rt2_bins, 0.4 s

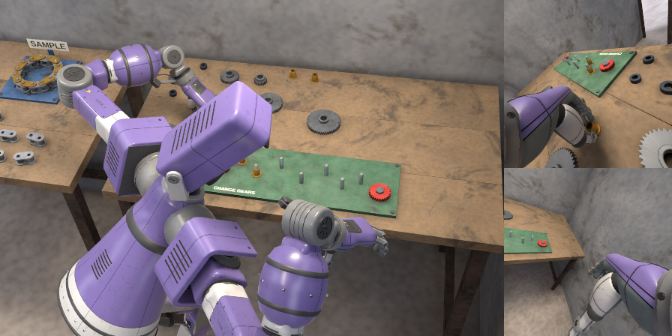R 320 -364 307, 0 0 -100, 100 0 0, 96, tips 15 -12 123, 21 106 124, 4 106 125, -13 107 122. L 329 420 28, 0 0 -100, -49 87 0, 17, tips 15 -31 124, 23 -64 125, 6 -62 126, -10 -40 66. Base. Camera -134 -956 1390, 27 61 -74, 88 -47 -6

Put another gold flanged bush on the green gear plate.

0 128 128 128 128 128 128 0 128 128 128 128 128 128 128 128 128 128 128 128 128 128 127 128 128 128 255 128 124 126 128 129 127 128 130 127 128 128 128 128 128 128
